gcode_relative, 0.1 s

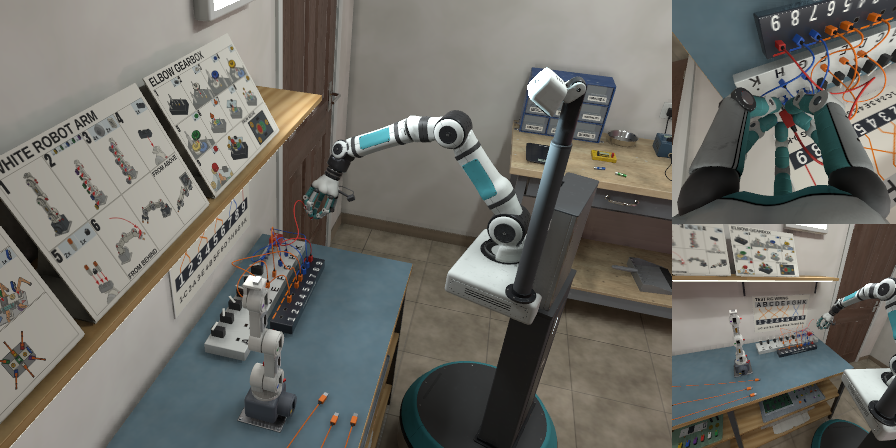R 706 163 207, 19 43 -88, 66 61 44, 22, tips 0 -19 144, 15 -5 144, 13 13 144, -14 13 144, -16 -5 143. Base. Camera -298 1647 1289, 44 -72 -53, -84 -55 5

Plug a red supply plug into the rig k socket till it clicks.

G91 G1 X17.7 Y1.0 Z-9.4 A-0.1 B-2.8 C2.5 S18.3
